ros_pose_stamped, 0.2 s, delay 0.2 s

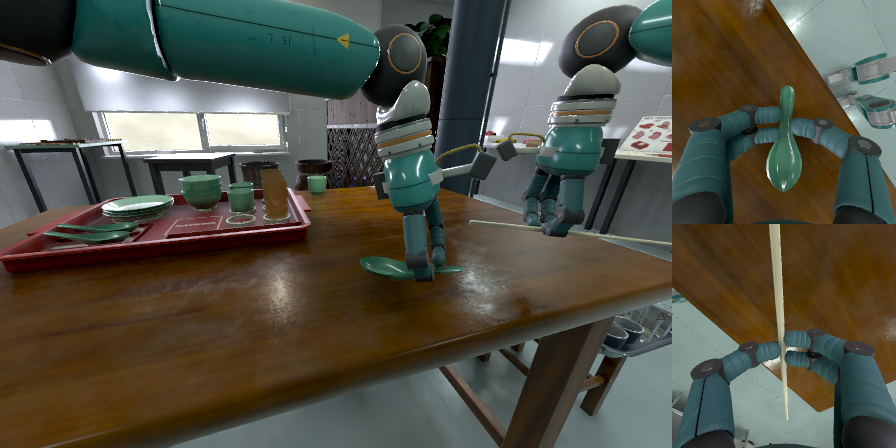R 538 -309 812, 0 -1 -100, 94 -34 0, 2, tips 0 -12 129, 12 8 130, -12 8 130. L 467 -117 789, -11 -26 -96, -92 40 0, 9, tips 0 15 129, 12 -11 130, -12 -11 130. Base. Head 0 21. Camera 190 0 956, 94 0 -35, 0 -100 0
right_pose: {position: {x: 0.5379, y: -0.3089, z: 0.8116}, orientation: {x: 0.818, y: 0.576, z: -0.004, w: 0.003}}
right_gripper: {position: 0.0024}
right_thumb: {thumb_x: 0.0000, thumb_y: -0.0117, thumb_z: 0.1286}
right_index: {index_x: 0.0115, index_y: 0.0079, index_z: 0.1299}
right_middle: {middle_x: -0.0115, middle_y: 0.0077, middle_z: 0.1301}
left_pose: {position: {x: 0.4668, y: -0.1175, z: 0.7891}, orientation: {x: 0.542, y: -0.828, z: 0.080, w: 0.118}}
left_gripper: {position: 0.0090}
left_thumb: {thumb_x: 0.0000, thumb_y: 0.0151, thumb_z: 0.1289}
left_index: {index_x: 0.0115, index_y: -0.0105, index_z: 0.1302}
left_middle: {middle_x: -0.0115, middle_y: -0.0114, middle_z: 0.1299}
base: {forward: 0.0000, left: 0.0000, turn_left: 0.000}
head: {pan: -0.002, tilt: 0.359}

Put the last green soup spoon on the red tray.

right_pose: {position: {x: 0.5380, y: -0.3090, z: 0.8124}, orientation: {x: 0.818, y: 0.576, z: -0.004, w: 0.003}}
right_gripper: {position: 0.0000}
right_thumb: {thumb_x: 0.0000, thumb_y: -0.0094, thumb_z: 0.1274}
right_index: {index_x: 0.0115, index_y: 0.0062, index_z: 0.1293}
right_middle: {middle_x: -0.0115, middle_y: 0.0061, middle_z: 0.1294}
left_pose: {position: {x: 0.4741, y: -0.0739, z: 0.8006}, orientation: {x: 0.732, y: -0.666, z: 0.105, w: 0.097}}
left_gripper: {position: 0.0000}
left_thumb: {thumb_x: 0.0000, thumb_y: 0.0133, thumb_z: 0.1275}
left_index: {index_x: 0.0115, index_y: -0.0082, index_z: 0.1291}
left_middle: {middle_x: -0.0115, middle_y: -0.0103, middle_z: 0.1294}
base: {forward: 0.0000, left: -0.0001, turn_left: 0.000}
head: {pan: -0.003, tilt: 0.359}
